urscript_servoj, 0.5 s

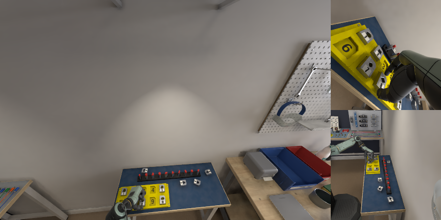R joints -41 -9 108 -41 -83 31, 441 124 25, 0 -43 -90, 100 -1 0, 28, tips 20 24 149, 20 88 150, 8 54 75, -13 51 67. Torso joints 788. Base. Head -5 31. Camera 120 -7 921, 85 -7 -52, -8 -100 0
servoj([-0.7079, -0.1618, 1.8927, -0.7138, -1.4567, 0.5471])
rq_move(192)
set_thumb([0.020, 0.024, 0.149])
set_index([0.020, 0.088, 0.150])
set_middle([0.008, 0.054, 0.075])
set_ring([-0.013, 0.051, 0.067])
set_torso([0.788])
set_base([0.000, 0.000, 0.0000])
set_head([-0.0793, 0.5487])

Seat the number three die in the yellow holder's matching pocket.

servoj([-0.4180, -0.1648, 2.0101, -0.5349, -1.4232, 0.3051])
rq_move(188)
set_thumb([0.020, 0.021, 0.149])
set_index([0.019, 0.090, 0.150])
set_middle([0.008, 0.052, 0.088])
set_ring([-0.013, 0.048, 0.078])
set_base([0.000, 0.000, 0.0001])
